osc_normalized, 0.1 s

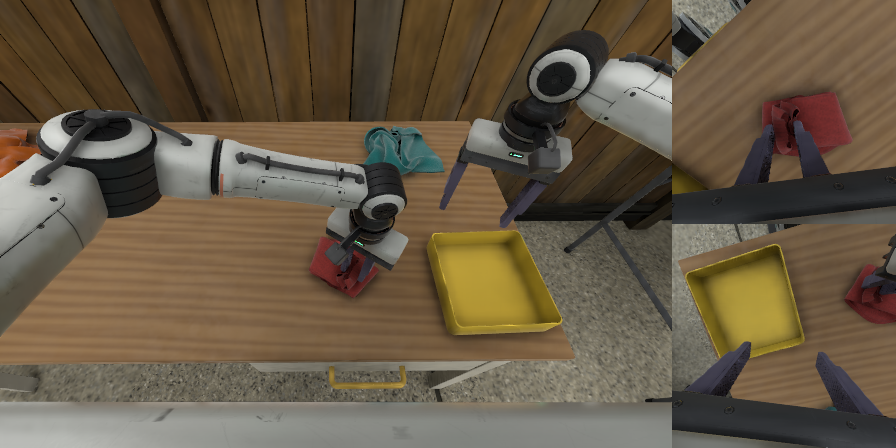R 474 -257 931, 0 0 -100, 38 93 1, 98. L 415 -38 804, 5 8 -100, 52 85 10, 30. Base. Head 0 55. Camera 143 0 1351, 58 0 -81, 0 -100 0

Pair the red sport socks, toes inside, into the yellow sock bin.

[0.000, 0.000, 0.000, 0.000, 0.000, 0.000, -0.53, -0.014, -0.025, 0.000, 0.000, 0.000, 0.000, 0.53, 0.000, 0.000, 0.000, 0.000, 0.000]
